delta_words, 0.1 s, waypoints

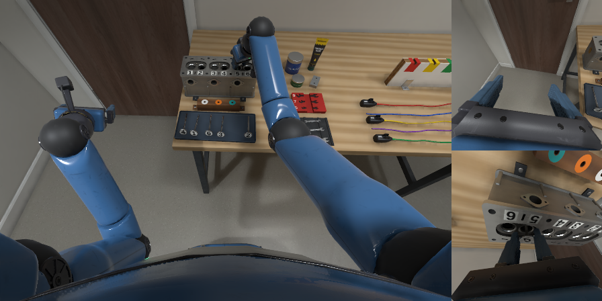R 51 539 707, -21 84 50, -91 2 -42, 30. L -379 460 406, -31 53 79, 94 29 17, 94. Camera 671, 0 86 51, 100 0 0

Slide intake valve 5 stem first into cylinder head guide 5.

R up 1 tipaway 0 open 8 L up 1 tipaway 0
